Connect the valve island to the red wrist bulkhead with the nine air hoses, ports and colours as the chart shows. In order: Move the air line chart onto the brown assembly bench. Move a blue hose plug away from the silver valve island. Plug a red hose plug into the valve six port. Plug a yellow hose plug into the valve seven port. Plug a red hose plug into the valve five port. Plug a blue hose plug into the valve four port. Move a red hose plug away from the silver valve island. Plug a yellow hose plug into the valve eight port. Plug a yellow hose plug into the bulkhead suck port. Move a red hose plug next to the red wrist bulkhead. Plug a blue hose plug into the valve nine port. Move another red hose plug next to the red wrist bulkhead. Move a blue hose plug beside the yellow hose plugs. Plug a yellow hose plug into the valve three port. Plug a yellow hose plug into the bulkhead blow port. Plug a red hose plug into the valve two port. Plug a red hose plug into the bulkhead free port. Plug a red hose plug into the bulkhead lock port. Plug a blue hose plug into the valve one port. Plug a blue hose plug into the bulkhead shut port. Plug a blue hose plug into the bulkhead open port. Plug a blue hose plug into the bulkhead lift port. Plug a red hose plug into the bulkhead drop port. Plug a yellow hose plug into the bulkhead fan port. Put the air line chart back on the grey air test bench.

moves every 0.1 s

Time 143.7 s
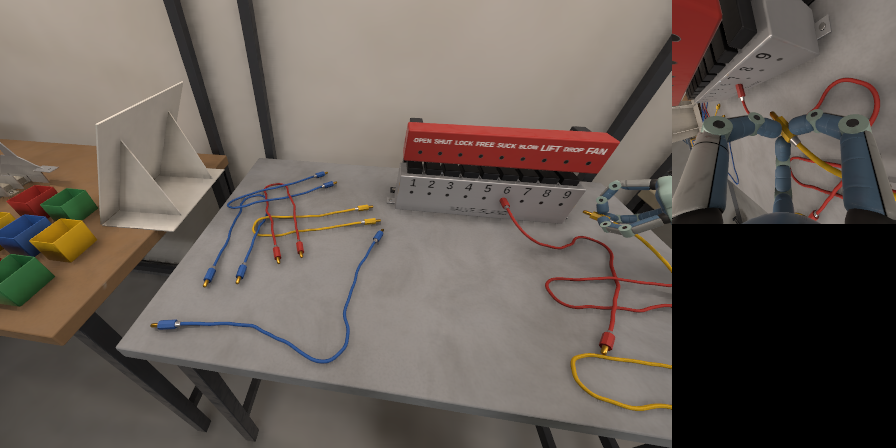C542 R630592356449572547530566432013t500488630i514506631m486507632e598551268

R445496495496496511500i484497489
R444497497496501512500m515497489
R447498498496508512500
R455501501496515511500t500499501i484498489
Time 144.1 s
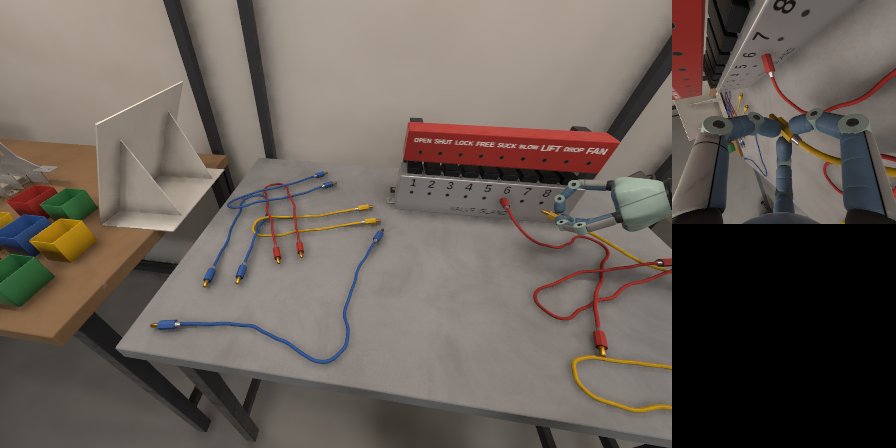C542 R609591355440565546517567428013t500488631i515506632m487508631e585538265

R467505506497520509500m514496490
R484508509499522507500i484499489m513496491
R501508508500524506500i483500489m514494490
R511507507500525505500t500501500i482500488
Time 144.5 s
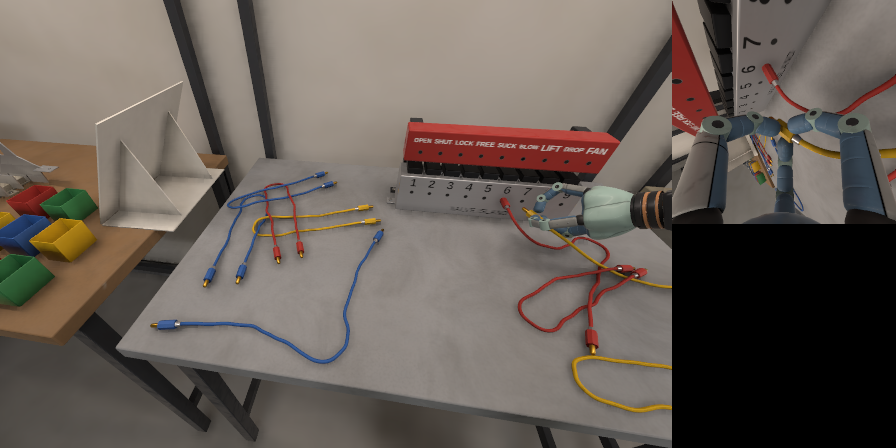C542 R602594359453559566480566427014t500487631i515505631m488509631e575529259

R514507508500524505500m514492488
R514509512501523505500m513493489
R512513519502521504500i483501489
R508515523502518503500
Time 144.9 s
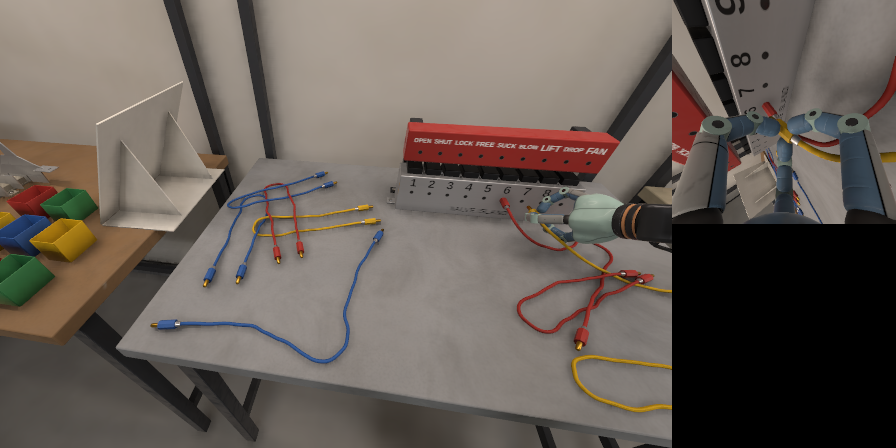C542 R608598366473554579453565440014t500487631i515505631m487509631e572527258

R503513522501511501500i482501489m513493490
R499509516500505500500
R499504508m513492489
Ri483502489
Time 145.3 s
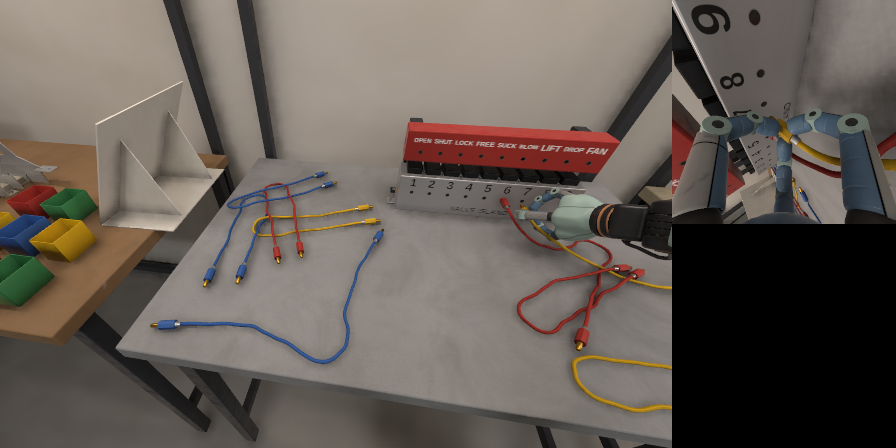C542 R608602371478554581448564443014t500486632i514505631m487508631e572529261

hold
Rt500502499i483502490m513492490
hold
hold
